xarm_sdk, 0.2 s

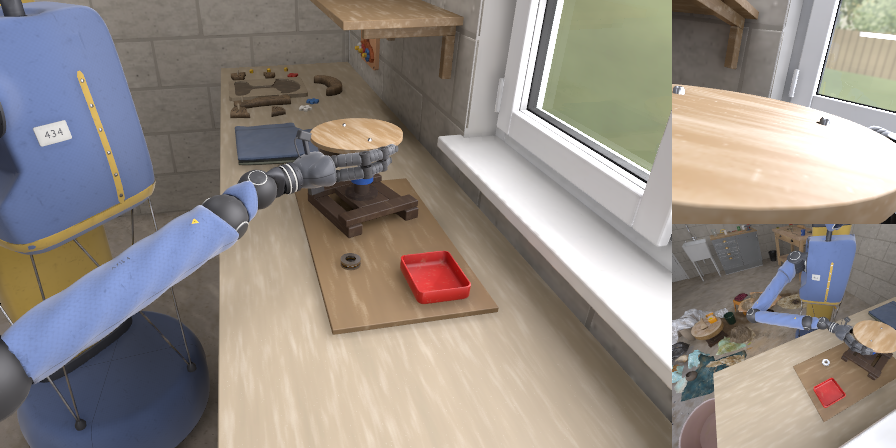R 715 298 936, 42 90 7, 89 -43 16, 110, tips 0 -69 176, 15 76 178, -15 52 178. Base. Camera 1194 -609 1362, -45 73 -51, 85 52 -1
arm.set_servo_cartesian([714.7, 298.4, 936.2, 66.3, -80.1, 178.3])
arm.set_gripper_position(616)
arm.move_thumb(0.0, -69.1, 176.4)
arm.move_index(15.2, 76.2, 177.7)
arm.move_middle(-15.2, 51.5, 178.0)
base.move(0.0, 0.0, 0.0)

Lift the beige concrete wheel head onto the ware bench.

arm.set_servo_cartesian([709.2, 256.2, 941.2, 64.1, -81.1, 179.5])
arm.set_gripper_position(533)
arm.move_thumb(0.0, -61.1, 177.2)
arm.move_index(15.2, 65.3, 179.6)
arm.move_middle(-15.2, 50.9, 178.0)
base.move(0.1, 0.0, 0.0)
